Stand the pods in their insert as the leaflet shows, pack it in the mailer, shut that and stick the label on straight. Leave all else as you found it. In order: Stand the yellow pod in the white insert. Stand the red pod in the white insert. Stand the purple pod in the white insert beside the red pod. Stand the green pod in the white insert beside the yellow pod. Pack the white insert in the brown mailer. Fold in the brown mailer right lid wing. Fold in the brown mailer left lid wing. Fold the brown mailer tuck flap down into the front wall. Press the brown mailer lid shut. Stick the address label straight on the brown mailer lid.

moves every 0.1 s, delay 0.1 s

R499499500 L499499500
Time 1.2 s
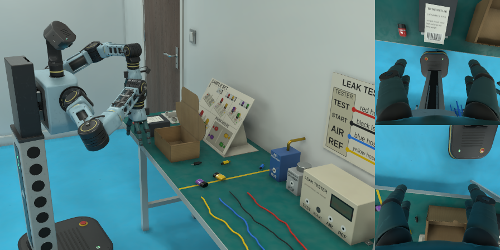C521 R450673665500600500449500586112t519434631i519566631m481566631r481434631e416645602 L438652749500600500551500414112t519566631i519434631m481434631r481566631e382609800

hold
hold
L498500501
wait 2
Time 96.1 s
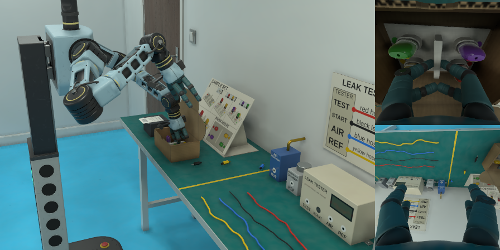C521 R501608598550586511464509593112t519434631i519566631m481566631r481434631e423598547 L495698708520597510461499592007t518511631i519488630m481493608r481507608e425613742

hold
Lt500509500i500494500
Lt500514500i500493499
Lt500512498i500494498
Lt500515499i500491500
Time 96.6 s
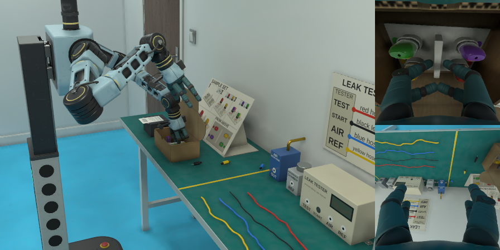C521 R501608598550586511464509593112t519434631i519566631m481566631r481434631e423598547 L495698708520597510461499592024t518522631i519482629m481493608r481507608e425613742

Lt501511500i500487502
Lt501506501i500488502
hold
Li500496501
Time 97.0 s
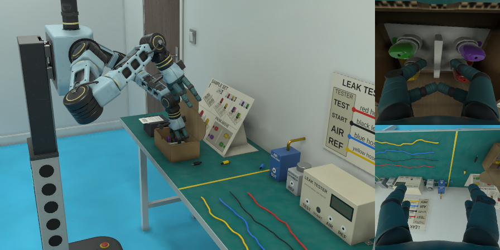C521 R501608598550586511464509593112t519434631i519566631m481566631r481434631e423598547 L495698708520597510461499592045t519532631i519470630m481493608r481507608e425613742

hold
hold
L499492501
L499482501
L498466500
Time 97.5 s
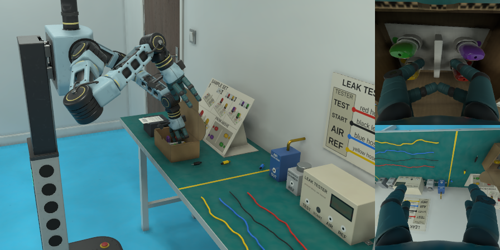C521 R501608598550586511464509593112t519434631i519566631m481566631r481434631e423598547 L495696708521597510461499592047t519532631i519468631m481493608r481507608e426613743

L497453500
L491443497
L486439495500499500500e501475524
L481444493e500476522
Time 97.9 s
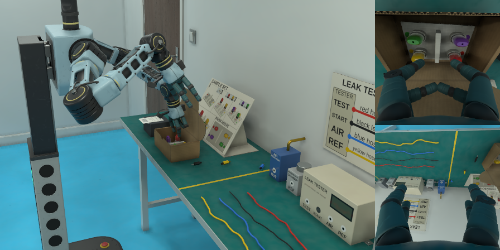C521 R501608598550586512464509593112t519434631i519566631m481566631r481434631e423598547 L493679707521597510461500592047t519531631i519468631m481493608r481507608e426606751

L480454493
L485471495
hold
hold
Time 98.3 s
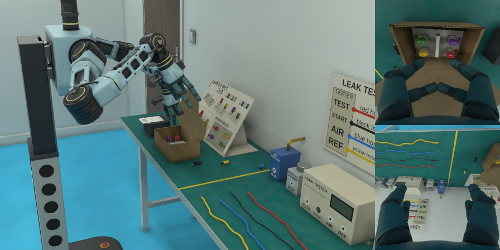C521 R501608598550586511464509593112t519434631i519566631m481566631r481434631e423598547 L489667705521597510460500592047t519531631i519468631m481493608r481507608e425601755

hold
L499499501
hold
Lt500502501i500499501m500500502r500500502
Lt500510502i500490502m500488514r500512514
